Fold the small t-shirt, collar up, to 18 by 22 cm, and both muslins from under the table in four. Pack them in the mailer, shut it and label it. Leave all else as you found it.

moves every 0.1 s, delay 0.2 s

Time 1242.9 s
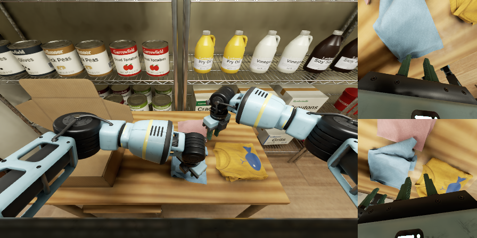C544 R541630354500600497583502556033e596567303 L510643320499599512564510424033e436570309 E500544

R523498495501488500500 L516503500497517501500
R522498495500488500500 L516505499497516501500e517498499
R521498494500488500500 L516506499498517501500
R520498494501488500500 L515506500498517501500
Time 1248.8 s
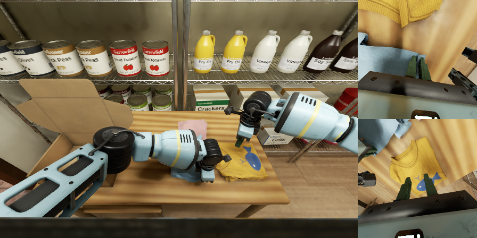C544 R565628345501600500542500591033e617564290 L526661320500600501500501400009e456579303 E500544

hold
hold
L498503501
hold
hold
L499504501
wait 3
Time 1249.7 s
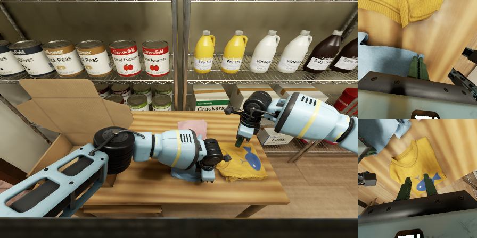C544 R565628345501600500542500591033e617564290 L526661320499600501500501400002e456579303 E500544

hold
hold
L499503501
hold
hold
hold
L499504500
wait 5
L499503501
hold
hold
L499504500
hold
hold
hold
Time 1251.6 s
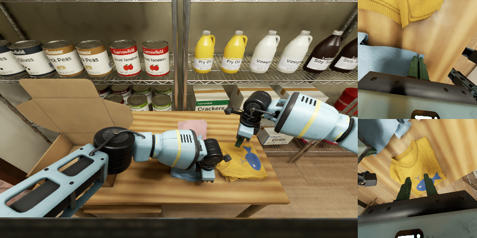C544 R565628345501600500542500591033e617564290 L526661320499600501501501400002e456579303 E500544

hold
hold
hold
L499503501
hold
hold
L499504500
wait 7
L499503501
hold
hold
L499504500
hold
hold
hold
